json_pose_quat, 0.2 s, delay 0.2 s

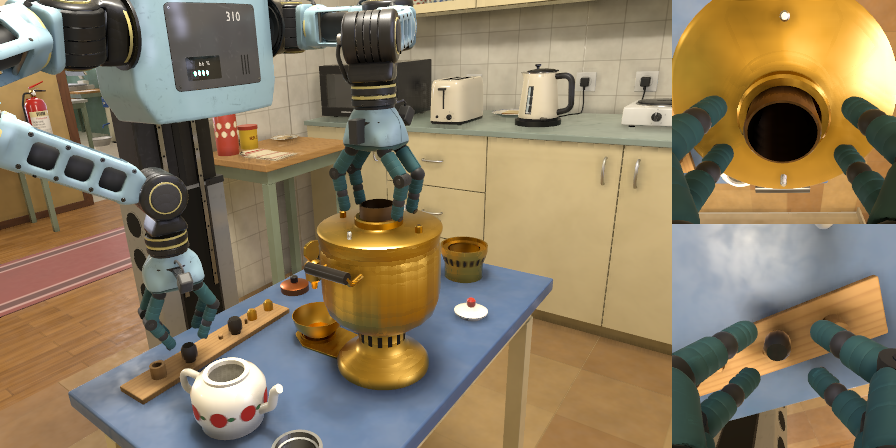R 264 -250 75, 0 1 -100, -33 -94 0, 33, tips 19 -24 131, 19 25 131, -19 25 131, -19 -25 131. L 501 -54 264, 1 0 -100, 100 0 1, 72, tips 19 44 131, 19 -44 131, -19 -44 131, -19 44 131. Base. Camera 910 -620 476, -62 72 -33, 77 64 -6
{"right": {"position": [0.264, -0.250, 0.075], "rotation": [0.002, -0.986, 0.169, 0.003], "gripper": 0.033, "thumb": [0.019, -0.024, 0.131], "index": [0.019, 0.025, 0.131], "middle": [-0.019, 0.025, 0.131], "ring": [-0.019, -0.025, 0.131]}, "left": {"position": [0.501, -0.054, 0.264], "rotation": [0.003, 0.706, 0.708, 0.000], "gripper": 0.072, "thumb": [0.019, 0.044, 0.131], "index": [0.019, -0.044, 0.131], "middle": [-0.019, -0.044, 0.131], "ring": [-0.019, 0.044, 0.131]}, "base": [0.000, 0.000, 0.000]}

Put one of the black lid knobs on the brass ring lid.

{"right": {"thumb": [0.019, -0.025, 0.132], "index": [0.019, 0.025, 0.132], "middle": [-0.019, 0.024, 0.131]}, "left": {"position": [0.500, -0.054, 0.291], "thumb": [0.019, 0.045, 0.131], "middle": [-0.019, -0.045, 0.131], "ring": [-0.019, 0.045, 0.131]}}
